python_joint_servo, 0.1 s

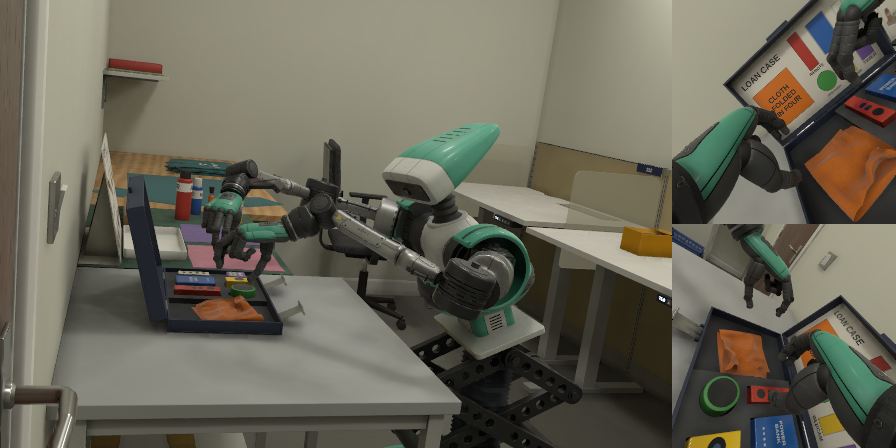R joints 123 28 -82 70 116 -55 -28, 694 9 129, 11 26 -96, 39 88 28, 44, tips 15 17 124, 24 76 125, 7 77 125, -10 40 66, -21 39 60. L joints 119 59 -78 108 59 -60 46, 687 186 127, 36 -7 -93, -92 17 -37, 55, tips 15 -12 124, 24 -82 125, 6 -82 125, -10 -41 66, -21 -39 59. Torso joints 58. Base. Camera 917 1695 541, -27 -94 -19, -96 25 12
right.servo_j([2.144, 0.492, -1.431, 1.221, 2.032, -0.967, -0.488])
right.gripper.move(0.044)
right.move_thumb(0.015, 0.017, 0.124)
right.move_index(0.024, 0.076, 0.125)
right.move_middle(0.007, 0.077, 0.125)
right.move_ring(-0.010, 0.040, 0.066)
right.move_little(-0.021, 0.039, 0.060)
left.servo_j([2.084, 1.030, -1.365, 1.885, 1.027, -1.044, 0.797])
left.gripper.move(0.055)
left.move_thumb(0.015, -0.012, 0.124)
left.move_index(0.024, -0.082, 0.125)
left.move_middle(0.006, -0.082, 0.125)
left.move_ring(-0.010, -0.041, 0.066)
left.move_little(-0.021, -0.039, 0.059)
torso.move(0.058)
base.move(0.000, 0.000, 0.000)

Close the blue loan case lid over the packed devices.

right.servo_j([2.162, 0.596, -1.460, 1.390, 2.022, -0.910, -0.416])
right.move_middle(0.006, 0.077, 0.125)
left.servo_j([2.097, 0.994, -1.356, 1.825, 1.003, -1.019, 0.790])
left.gripper.move(0.056)
left.move_index(0.024, -0.083, 0.125)
left.move_middle(0.007, -0.082, 0.125)
